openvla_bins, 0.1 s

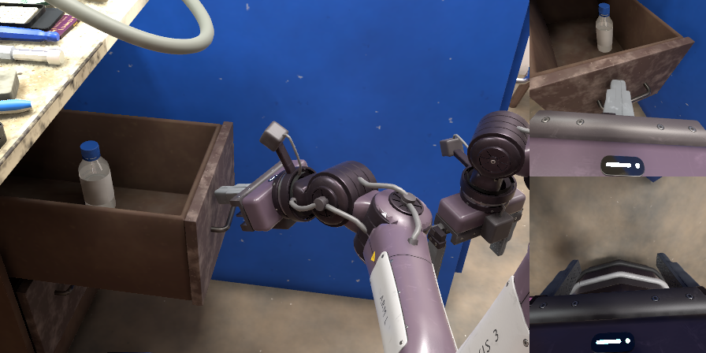R 293 120 910, 0 77 64, 91 -27 32, 110. L -56 26 887, -71 3 70, 61 -48 63, 0. Camera 967, 1 -79 -61

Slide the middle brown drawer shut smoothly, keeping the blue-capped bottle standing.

128 128 128 128 128 128 255 116 127 130 128 128 128 0
